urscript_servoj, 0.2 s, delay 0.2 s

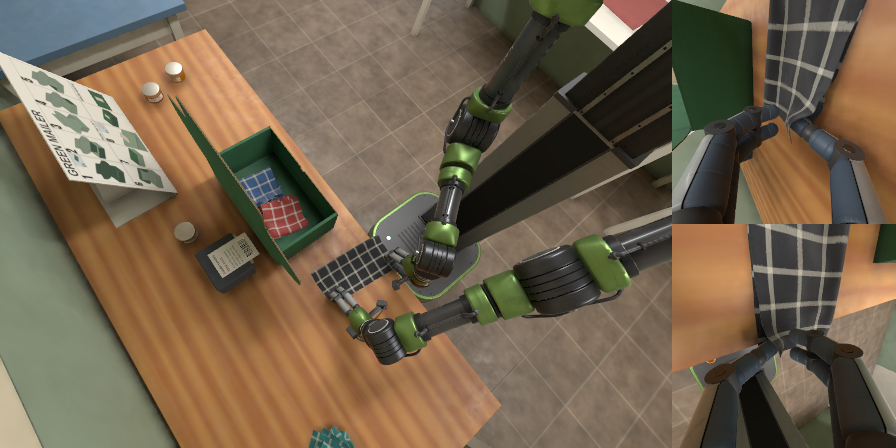R joints -35 5 82 8 -82 124, 421 -38 27, 0 -50 -87, 0 -87 50, 11, tips 0 -14 146, 12 14 146, -12 13 146. L joints -14 42 18 17 -58 -85, 621 -58 35, -1 -82 -57, 0 57 -82, 11, tips 0 15 145, 12 -14 146, -12 -13 146. Torso joints 718. Base. Camera 765 -52 934, -28 -19 -94, -79 60 12
servoj([-0.6021, 0.0879, 1.4395, 0.1460, -1.4253, 2.1632]) # right
rq_move(233) # right
set_thumb([0.000, -0.014, 0.146]) # right
set_index([0.012, 0.014, 0.146]) # right
set_middle([-0.012, 0.013, 0.146]) # right
servoj([-0.2490, 0.7301, 0.3193, 0.3004, -1.0041, -1.4844]) # left
rq_move(232) # left
set_thumb([0.000, 0.015, 0.145]) # left
set_index([0.012, -0.014, 0.146]) # left
set_middle([-0.012, -0.013, 0.146]) # left
set_torso([0.718])
set_base([0.000, 0.000, 0.0000])

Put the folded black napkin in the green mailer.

servoj([-0.6177, 0.0980, 1.4338, 0.1442, -1.4272, 2.1794]) # right
rq_move(221) # right
set_thumb([0.000, -0.017, 0.146]) # right
set_index([0.012, 0.016, 0.147]) # right
set_middle([-0.012, 0.016, 0.146]) # right
servoj([-0.2378, 0.6865, 0.4105, 0.2926, -1.0522, -1.4789]) # left
rq_move(221) # left
set_thumb([0.000, 0.017, 0.146]) # left
set_index([0.012, -0.016, 0.146]) # left
set_middle([-0.012, -0.016, 0.146]) # left
set_base([0.000, 0.000, -0.0001])
